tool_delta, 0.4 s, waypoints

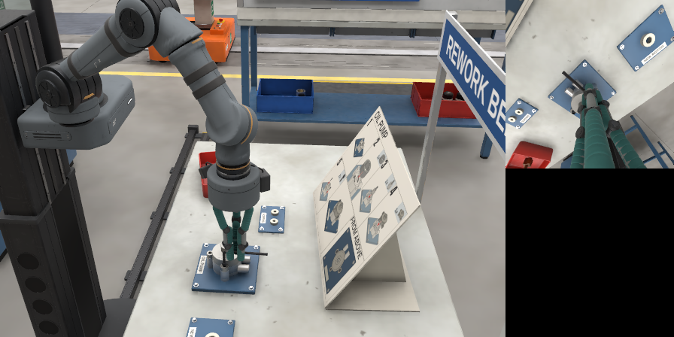R -40 705 822, 0 100 -1, -10 -1 -99, 10. Camera 794, 0 52 85, 100 1 0

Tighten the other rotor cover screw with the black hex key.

R495511501500500554514
